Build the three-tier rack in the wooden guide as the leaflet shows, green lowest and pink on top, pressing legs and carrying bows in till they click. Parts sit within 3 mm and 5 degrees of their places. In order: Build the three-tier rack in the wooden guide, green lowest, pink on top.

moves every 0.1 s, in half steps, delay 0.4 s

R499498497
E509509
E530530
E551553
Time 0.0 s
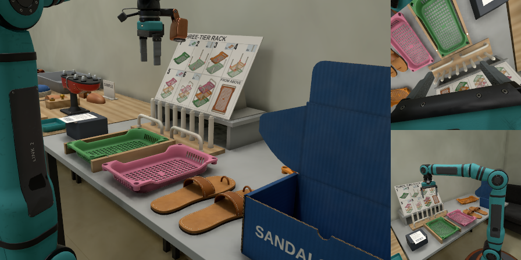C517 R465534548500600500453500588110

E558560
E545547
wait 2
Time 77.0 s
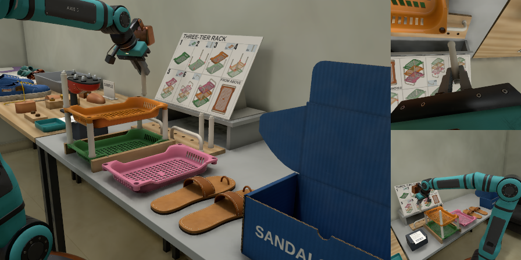C517 R456545572532578554413500550016

hold
hold
hold
hold
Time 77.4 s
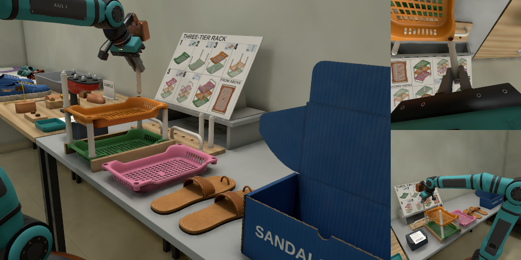C517 R454542563532578554413500550016

hold
R499500498
R499502498502500499500
R499506498
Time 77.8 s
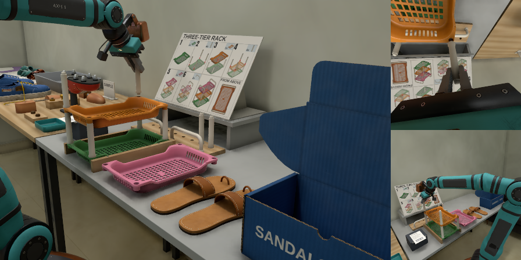C517 R454543563532578554413500550016

R497510499
R497514499
R497516499
R499518498
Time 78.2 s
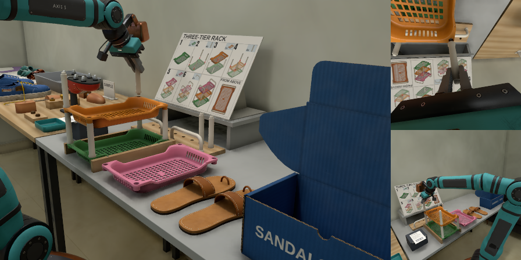C517 R454543563532578554413500550016

R499518498
R499516498
R499516498
R500516500
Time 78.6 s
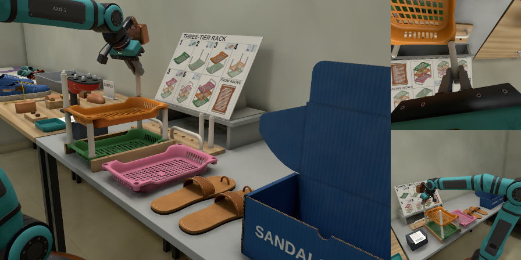C517 R454545563532577555413500550016

R500514500
R500508500
R498500501
R498498501
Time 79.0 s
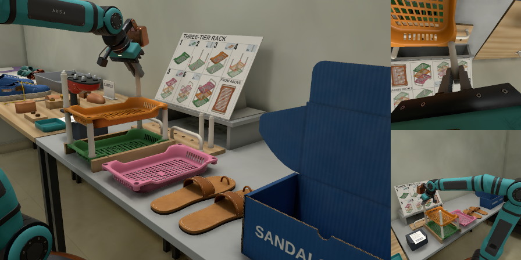C517 R453546563532577556413500550016

R498498501498500501500
hold
hold
hold
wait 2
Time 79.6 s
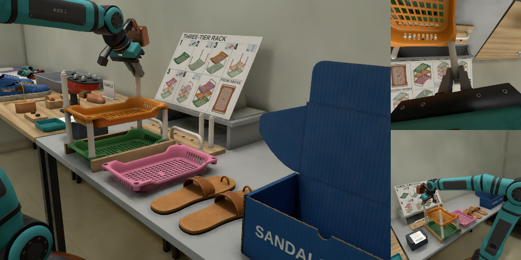C517 R454546563532578555413500550016

R497498499
hold
hold
R497498499500500500522
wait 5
R496486498
